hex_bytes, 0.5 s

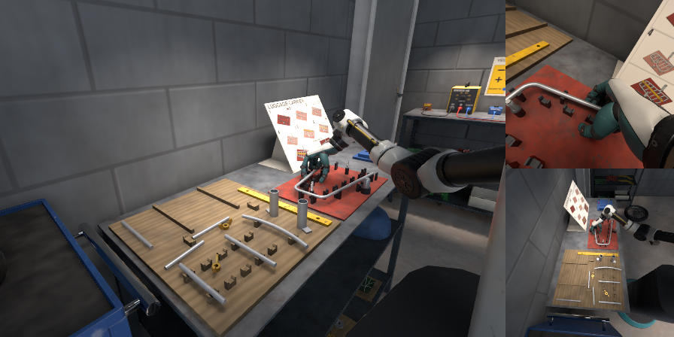R 206 370 865, -20 95 -26, -80 0 60, 40, tips 14 12 123, 23 68 125, 7 66 124, -10 40 64, -22 39 56. Base. Camera 393, -1 36 93, 100 2 0

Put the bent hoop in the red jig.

804806802800800800B8E82691080F8077E18027FA7F780B8017FA828804804819800800800
